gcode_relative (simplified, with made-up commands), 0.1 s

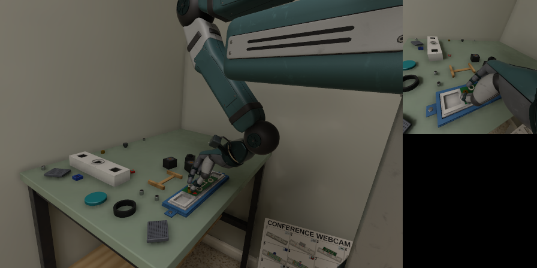R 321 108 851, 18 48 -86, 95 -31 2, 10, tips 14 29 124, 15 64 125, 6 45 65. Base. Camera -107 387 1133, 79 -55 -26, -55 -83 8

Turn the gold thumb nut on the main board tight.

G91 G1 X-1.6 Y-0.4 Z0.2 A-2.6 B0.1 C2.6 S10.1
M100 (middle) 0.0 1.1 0.4
